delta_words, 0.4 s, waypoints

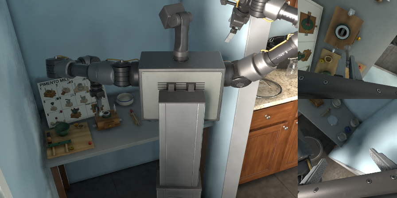R 355 486 1300, -17 83 53, 27 -48 84, 110. L -335 1017 1493, 0 100 0, 54 0 -84, 9. Base. Camera 1201, -2 55 84, 100 3 0

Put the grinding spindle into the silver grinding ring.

R right 1 L right 25 down 9 away 51 cw 2 close 9 B500500500
